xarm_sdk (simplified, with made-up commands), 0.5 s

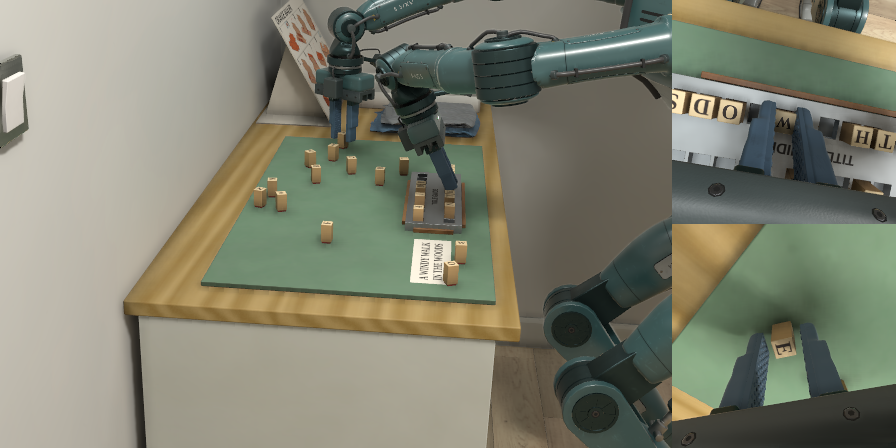R 622 -236 36, 0 2 -100, -83 55 1, 27. L 416 25 40, -44 1 -90, 1 100 0, 15. Base. Camera 434 1583 562, 10 -93 -36, -99 -12 2
right.set_servo_cartesian([622.2, -236.4, 36.5, 179.7, 0.9, -123.5])
right.set_gripper_position(208)
left.set_servo_cartesian([415.5, 25.4, 39.9, 179.7, -26.1, 179.7])
left.set_gripper_position(115)
base.move(0.0, 0.0, 0.0)

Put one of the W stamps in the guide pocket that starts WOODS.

right.set_servo_cartesian([622.3, -236.3, 35.7, 179.7, 0.9, -123.4])
right.set_gripper_position(92)
left.set_servo_cartesian([416.8, 25.9, 39.5, 179.7, -26.0, 179.7])
left.set_gripper_position(208)
